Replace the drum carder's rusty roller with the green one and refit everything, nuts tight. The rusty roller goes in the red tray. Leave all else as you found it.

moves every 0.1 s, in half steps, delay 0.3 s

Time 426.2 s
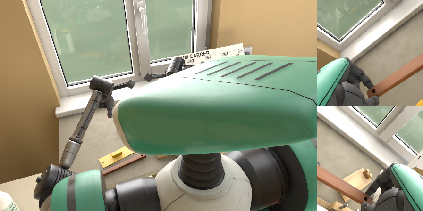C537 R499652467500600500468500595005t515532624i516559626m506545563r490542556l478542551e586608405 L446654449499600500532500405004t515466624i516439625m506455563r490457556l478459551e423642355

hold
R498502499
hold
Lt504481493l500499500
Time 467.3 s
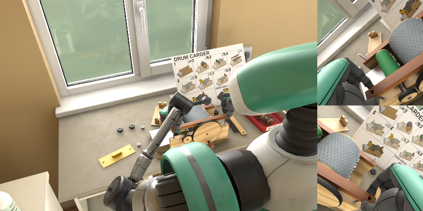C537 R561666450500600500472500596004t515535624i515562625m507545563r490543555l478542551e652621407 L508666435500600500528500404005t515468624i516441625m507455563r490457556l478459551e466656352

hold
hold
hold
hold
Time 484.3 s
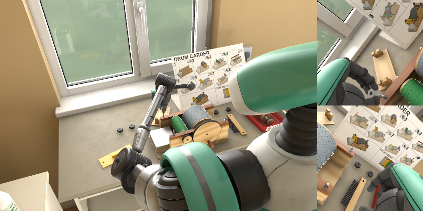C537 R578659456500600500472500596016t515525624i515569625m506543574r490540566l478539560e664616398 L498664466490599500505500400008t516467624i523444625m507444625r490457556l478458551e471643368

L500502500
hold
L500502500
L500502500
hold
L499502498
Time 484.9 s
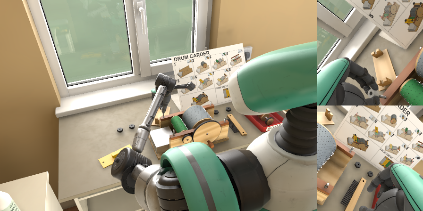C537 R578659456500600500472500596016t515525624i515569625m506543574r490540566l478539560e664616398 L498664466490599500505500400008t516467624i523444625m507444625r490457556l478458551e471644368

Lt500489497m499508496
L500502500
L500502500
L500502500
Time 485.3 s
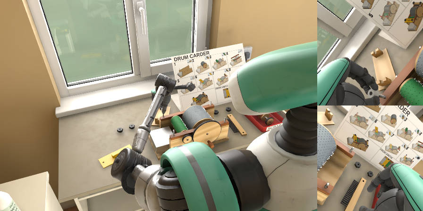C537 R578659456500600500472500596016t515525624i515569625m506543574r490540566l478539560e664616398 L498665466490599500505500400008t516467624i523444625m506444625r490457556l478458551e471644368

hold
L500502500
hold
hold
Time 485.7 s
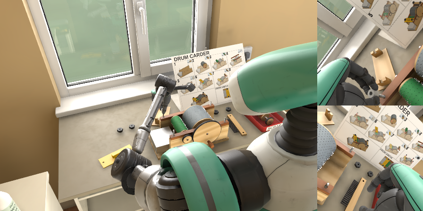C537 R578659456500600500472500596016t515525624i515569625m506543574r490540566l478539560e664616398 L498665466490599500505500400007t516467624i523444625m506444625r490457556l478458551e471644368

hold
L498502499
L498506499
L500510500
L500512500
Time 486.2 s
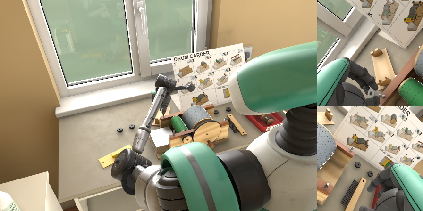C537 R578659456500600500472500596016t515525624i515569625m506543574r490540566l478539560e664616398 L498666466490599500505500400007t516467624i523444625m506444625r490457556l478458551e471644368

L500512500t498489497
L500510500
L500510500
L498510499
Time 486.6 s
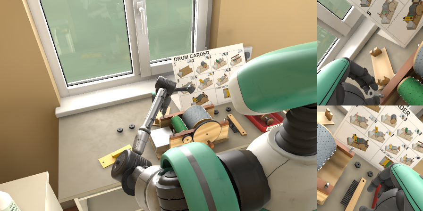C537 R578659456500600500472500596016t515525624i515569625m506543574r490540566l478539560e664616398 L498668466490599500505500400007t516467624i523444625m506444625r490457556l478458551e471645367

L498510499
L500510500
L500510500
L500510500
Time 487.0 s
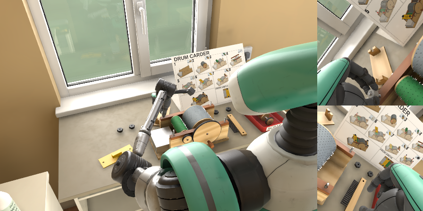C537 R578659456500600500472500596016t515525624i515569625m506543574r490540566l478539560e664616398 L498670466490599500505500400007t515467624i523445625m506444625r490457556l478458551e471646366

L500508500
hold
L500502500
hold
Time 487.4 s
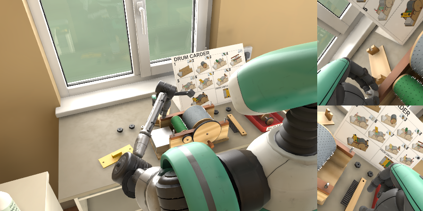C537 R578659456500600500472500596016t515525624i515569625m506543574r490540566l478539560e664616398 L498672466490599500505500400007t515467624i523445625m506444625r490457556l478458551e471647366

hold
Lt500494498i500501500m500504498
L498500499t500499500i500499500m500501500
Lt500501500m500499500
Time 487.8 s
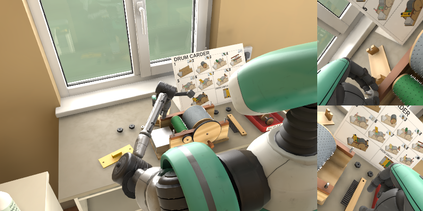C537 R578659456500600500472500596016t515525624i515569625m506543574r490540566l478539560e664616398 L498672466490599500505501400007t515467624i523445625m506444625r490457556l478458551e471647366

Lt500501500i500498500m500498500
L500500500t500502500i500497500m500498500
Lt500502500i500496500m500497500
Lt500508500i500488501m500490500r500501504l501502502
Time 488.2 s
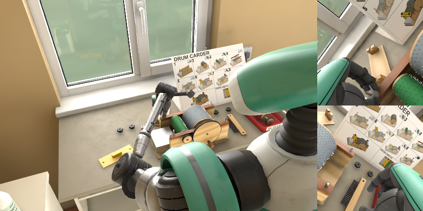C537 R578659456500600500472500596016t515525624i515569625m506543574r490540566l478539560e664616398 L498672466490599500505500400011t515469625i523444625m506443625r490457556l478458551e471647366

Lt500506500i500488501m500490500l500501503
Li500492500r500502507l500502505
L500494500
L500480500r500499503
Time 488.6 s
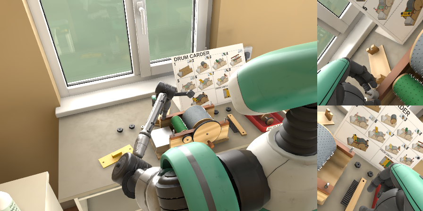C537 R578659456500600500472500596016t515525624i515569625m506543574r490540566l478539560e664616398 L497672466490599500505500400027t515475625i523433625m506434625r490458559l478460553e471647366

L500466500r500500502l501500502
L500458500r500500502
L493460502t500499500l500500502
L482470505r500501501l500500502
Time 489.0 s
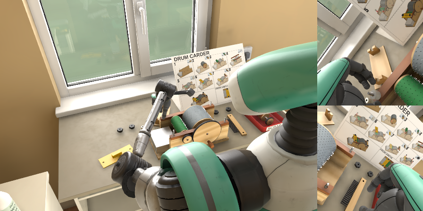C537 R578659456500600500472500596016t515525624i515569625m506543574r490540566l478539560e664616398 L497669466490599500505500400030t515476625i523431625m506431625r490458564l478461557e471645367

L466482511501500498500r500501501
L447490519501500496500
L433494523499500496500
L431500525499500496500
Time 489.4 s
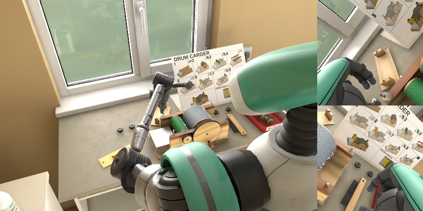C537 R578659456500600500472500596016t515525624i515569625m506543574r490540566l478539560e664616398 L494662467490600500505501400029t515476625i523431625m506431625r490460566l478461559e470642368

L436510522501500496500
L445522518501500496500
L454532516
L463546513501502496500
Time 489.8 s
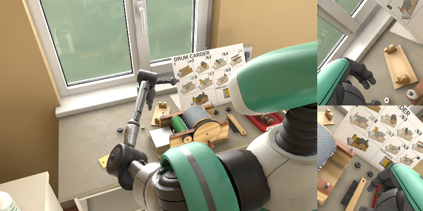C537 R578659456500600500472500596016t515525624i515569625m506543574r490540566l478539560e664616398 L479663473493600500505500400029t515475625i523431625m506431625r490460566l478461560e467639369

L473560509
L479572507501500496500
L484574504501500496500
L491568502501500496500
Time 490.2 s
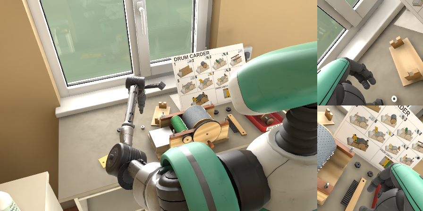C537 R578659456500600500472500596016t515525624i515569625m506543574r490540566l478539560e664616398 L471675476496600500504500400029t515475625i523431625m506431625r490460566l478461560e468640369

L496556501
L498540499501500498500
L500526500
L500510500
